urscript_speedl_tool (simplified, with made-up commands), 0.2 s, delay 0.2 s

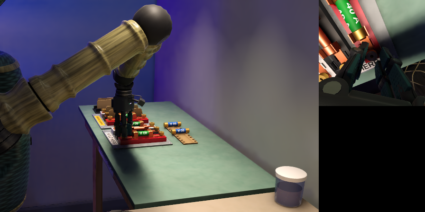R -124 563 1695, 1 100 0, -43 0 -90, 26. Base. Camera 621, 1 26 97, 100 -3 0

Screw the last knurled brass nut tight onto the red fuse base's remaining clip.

speedl(in_tool([-0.003, 0.000, 0.000, 0.01, 0.01, -2.02]), a=5)
rq_move(196)
set_base([0.000, 0.000, 0.00])
